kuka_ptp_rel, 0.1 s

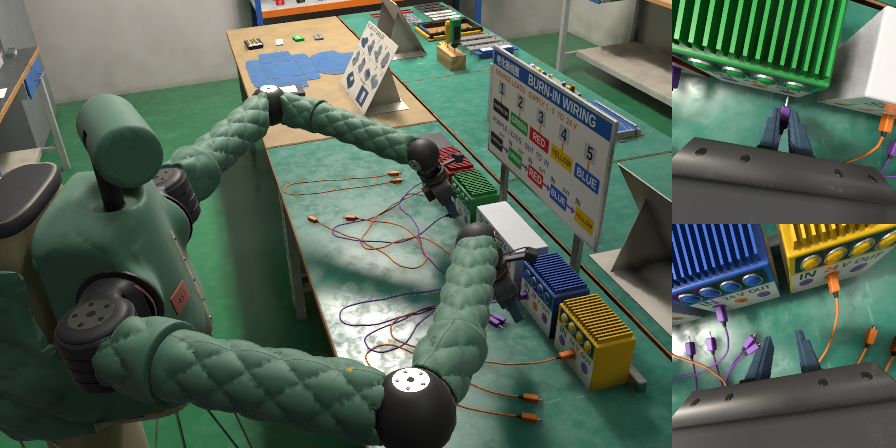R joints 95 27 -97 101 70 -73 67, 841 26 101, 42 8 -91, 19 -98 1, 31. L joints 101 72 -106 109 70 -67 55, 786 497 75, 41 9 -91, 22 -98 0, 13. Torso joints 554. Camera 517 -1076 1024, -3 85 -52, 100 -1 -7

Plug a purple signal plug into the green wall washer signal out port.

L: PTP_REL {A1 -0.50, A2 -0.02, A3 -0.09, A4 -0.06, A5 -0.39, A6 0.45, A7 0.18}
L: GRIP(0.0)
